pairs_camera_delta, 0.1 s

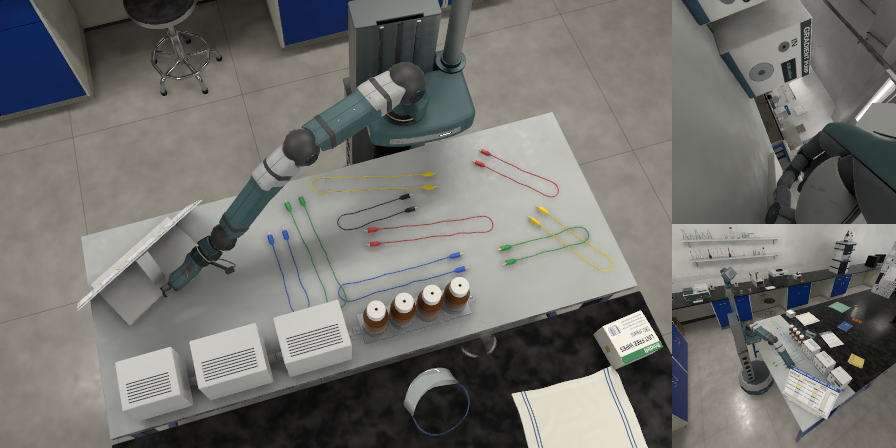R -487 194 2041, -60 44 66, -48 46 -74, 0, tips 18 40 105, 19 51 107, 6 44 68. Base. Camera 1943, -3 -41 -91

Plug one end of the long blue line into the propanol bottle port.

position x=+22 y=+2 z=-12 rotation rx=+0.0 ry=-0.6 rz=-1.4 grip=+4 thumb thumb_x=-1 thumb_y=-9 thumb_z=+2 index index_x=-1 index_y=+11 index_z=+1 middle middle_x=+0 middle_y=-1 middle_z=+3 | base forward=+0 left=+0 turn_left=+0.0
